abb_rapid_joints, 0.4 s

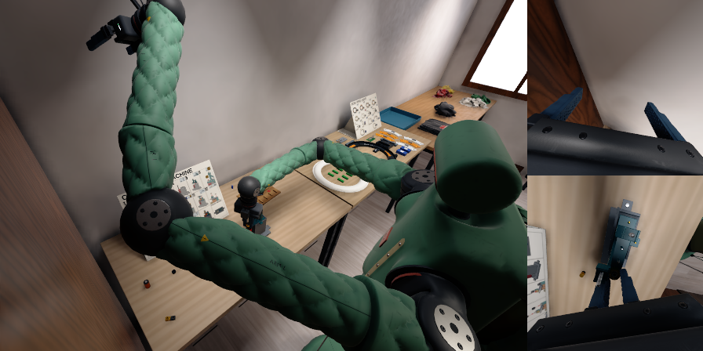R joints 73 40 -82 118 -103 94 -19, 651 -84 120, -1 -1 -100, -99 -10 1, 19. L joints 109 18 -67 71 42 -90 37, 1008 75 789, 87 18 -47, 7 -97 -24, 110. Torso joints 748. Base. Camera 297 570 950, 33 -73 -60, -89 -46 6
T_ROB_R: MoveAbsJ [73.2,39.6,-82.3,117.9,-103.1,93.6,-19.0], vmax, fine, tool0;
T_ROB_R: g_MoveTo 19.0;
T_ROB_L: MoveAbsJ [108.7,18.2,-66.7,70.7,42.2,-89.7,37.1], vmax, fine, tool0;
T_ROB_L: g_MoveTo 110.0;
Set_torso [748.3];
Set_base [0.0,0.0,0.0];

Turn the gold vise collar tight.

T_ROB_R: MoveAbsJ [71.7,39.3,-80.5,117.6,-104.2,94.8,4.2], vmax, fine, tool0;
T_ROB_R: g_MoveTo 34.0;
Set_base [0.0,0.2,0.0];
